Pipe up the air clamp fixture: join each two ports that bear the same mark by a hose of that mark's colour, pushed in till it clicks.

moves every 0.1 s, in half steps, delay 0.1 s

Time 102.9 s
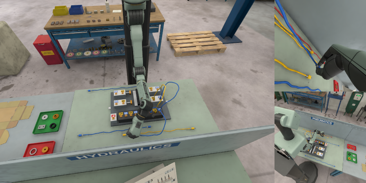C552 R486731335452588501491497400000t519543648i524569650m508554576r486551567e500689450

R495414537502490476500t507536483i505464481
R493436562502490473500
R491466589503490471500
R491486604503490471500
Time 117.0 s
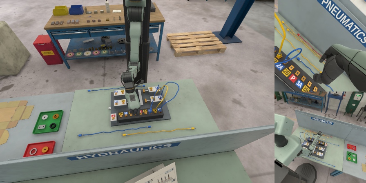C552 R493708364493600498526500404033t519520649i520592650m508553590r486548579e491691469

R439506418489508535500
R438518415486510538500
R453554432486510538500
R472590453488510539500
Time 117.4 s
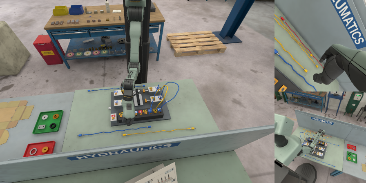C552 R479713346467594492520498402033t519521649i520592650m508553590r486548579e492687461

R486602470490508534500
R492596478491504524500
R493574486493502515500
R497550495495502509500
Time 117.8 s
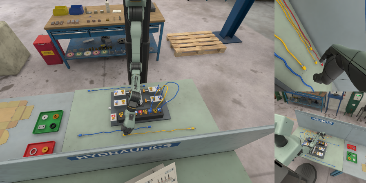C552 R475733341449586489516497401033t519521649i520592650m508553590r486548580e495688462

R498526499
R500510503
hold
R500502500
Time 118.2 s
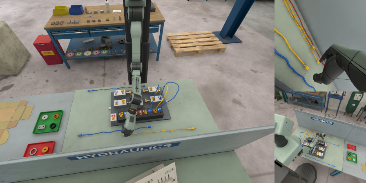C552 R475736341448585488515496401033t519521649i520592650m508553590r486548580e495688463

hold
hold
R497526497t500502500i500498500
R495554496500502500500t500505500i500494500
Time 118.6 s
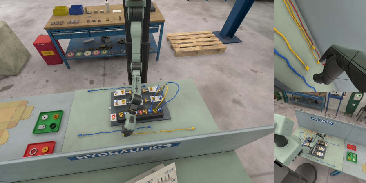C552 R475739340448585488515496401032t519521649i520592650m508553590r486548580e495688462

R495562496t500509500i500491500
R497554495500502500500t500511500i501490500
R500542497t500511500i501489500
R500532500t500510500i501489500
